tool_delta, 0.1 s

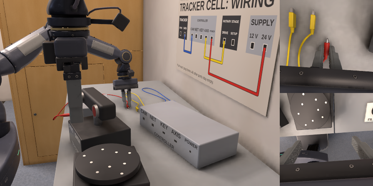R -117 152 418, 0 100 0, 25 0 -97, 110. L -60 399 1073, 9 96 -25, -95 0 -31, 11. Base. Camera 415, 0 30 95, 100 0 0

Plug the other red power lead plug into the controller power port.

R500500500 L502501489500500500489 B500500500
